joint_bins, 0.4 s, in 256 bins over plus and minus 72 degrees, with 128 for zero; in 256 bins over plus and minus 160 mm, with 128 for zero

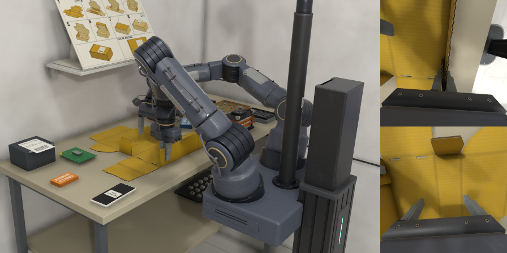R joints 8 71 55 66 -66 78 -42, 584 -24 912, 1 11 -99, 100 0 1, 98. L joints -5 44 22 106 -46 50 -32, 428 65 894, 1 0 -100, -100 0 -1, 8. Torso joints 530. Base. Camera -617 1252 1604, 58 -74 -35, -78 -62 2

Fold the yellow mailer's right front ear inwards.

142 105 133 162 131 131 141 140 128 128 128 128 128 128 128 0 128 128 128 128
